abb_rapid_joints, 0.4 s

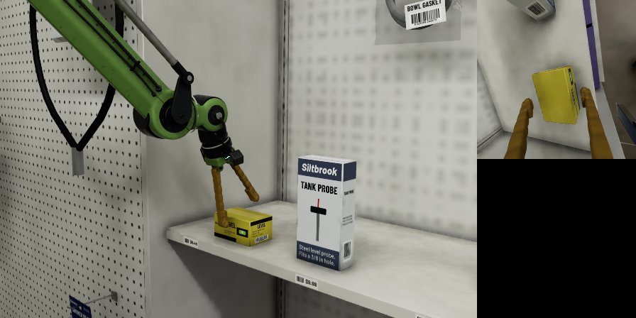R joints 53 27 134 4 66 82, 526 -600 74, 28 -29 -91, -64 65 -41, 96. Torso joints 313. Camera -648 -596 373, 99 0 -15, 0 -100 0
MoveAbsJ [52.5,27.5,133.8,3.9,65.7,82.0], vmax, fine, tool0;
g_MoveTo 96.0;
Set_torso [312.8];

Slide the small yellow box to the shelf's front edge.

MoveAbsJ [53.1,17.6,126.8,4.2,65.7,81.3], vmax, fine, tool0;
